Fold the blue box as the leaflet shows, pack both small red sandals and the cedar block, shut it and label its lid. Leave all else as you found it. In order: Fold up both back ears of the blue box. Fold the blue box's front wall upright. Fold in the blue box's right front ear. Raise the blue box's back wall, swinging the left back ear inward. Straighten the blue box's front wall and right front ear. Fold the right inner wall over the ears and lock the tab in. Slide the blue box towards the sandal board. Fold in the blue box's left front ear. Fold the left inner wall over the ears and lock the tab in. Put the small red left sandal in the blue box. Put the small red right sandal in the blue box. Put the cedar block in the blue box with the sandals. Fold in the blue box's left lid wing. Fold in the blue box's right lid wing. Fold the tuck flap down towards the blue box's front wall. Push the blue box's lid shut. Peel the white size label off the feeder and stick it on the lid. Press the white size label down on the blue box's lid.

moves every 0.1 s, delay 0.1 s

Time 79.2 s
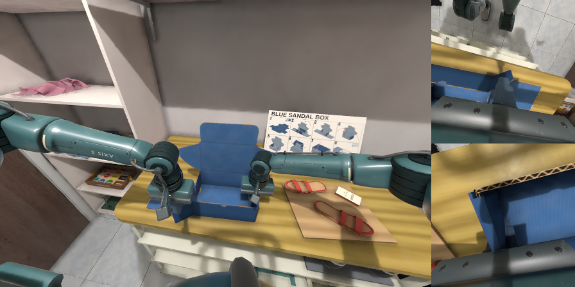C535 R543634332500600500401500514009e600550291 L477612309500600501401500514000e408533308 E509535

R513501495e510498494 L517541493
R508500497 L510541499
L505532502
L502521503
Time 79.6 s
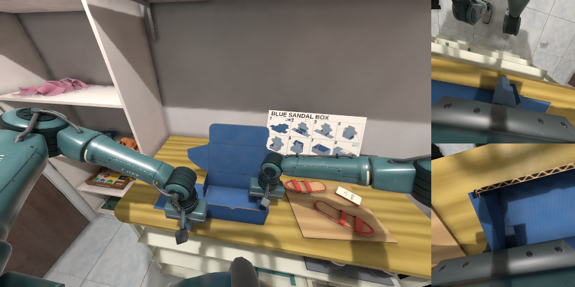C535 R548634330500600500401500515009e603549289 L484628306499600500401499515000e416542313 E509535

L500511502
hold
hold
hold
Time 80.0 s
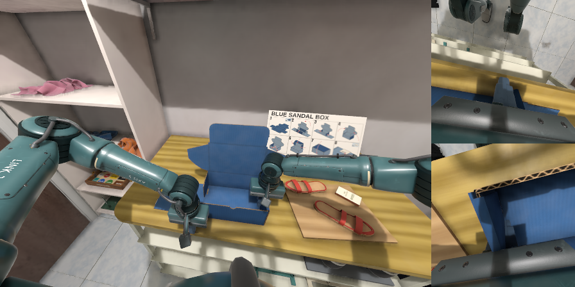C535 R548634330500600500401500515009e603550289 L484632307500600500401500515000e417544313 E509535

hold
hold
L500499500
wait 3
L496500504
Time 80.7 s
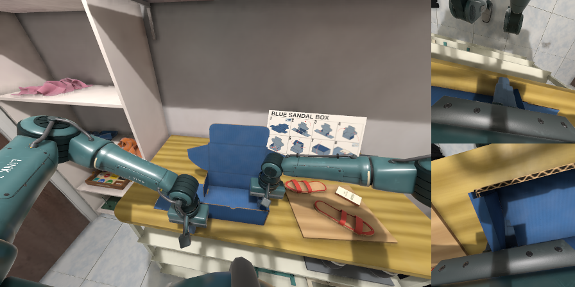C535 R548634330500600500401500515009e603550289 L484632307500600500401500515000e417544313 E509535

L492500509
L486500518
L483500525500499500500
L483499531
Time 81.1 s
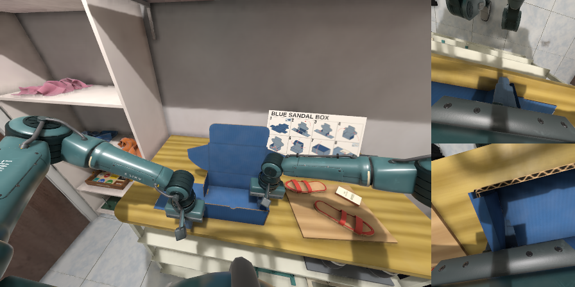C535 R548634330500600500401500515009e603550289 L479632313500600500401500515000e412543311 E509535

L487497533
L498494533
L509492531
L521491526
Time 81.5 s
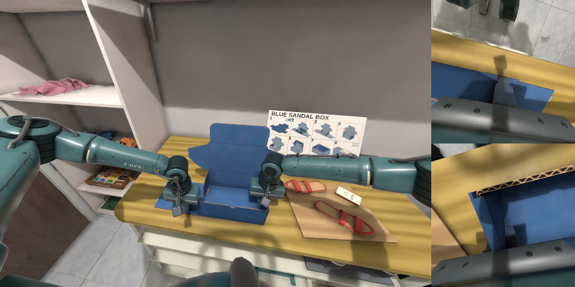C535 R548634330500600500401500516009e603550289 L477629327500600500401500514000e412542311 E509535

L528493521
L532496516
L533499511e533501512
R500500500 L532502502e531502510
